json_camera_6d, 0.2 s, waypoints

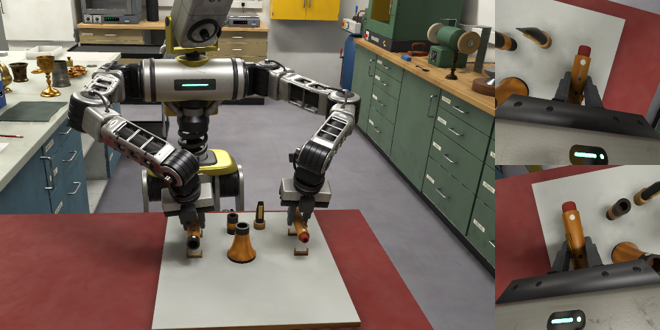R -127 139 1116, 5 64 76, 99 -12 4, 28. L 122 135 1152, -11 73 68, 99 5 11, 25. Camera 643, 3 -92 -39
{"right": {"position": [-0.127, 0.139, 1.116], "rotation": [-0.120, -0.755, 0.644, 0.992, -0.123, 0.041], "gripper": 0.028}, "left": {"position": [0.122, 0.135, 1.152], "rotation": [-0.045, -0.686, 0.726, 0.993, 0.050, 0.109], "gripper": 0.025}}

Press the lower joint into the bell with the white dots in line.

{"right": {"position": [-0.126, 0.137, 1.115], "rotation": [-0.121, -0.756, 0.643, 0.991, -0.123, 0.042], "gripper": 0.000}, "left": {"position": [0.122, 0.133, 1.151], "rotation": [-0.045, -0.687, 0.725, 0.993, 0.050, 0.109], "gripper": 0.000}}
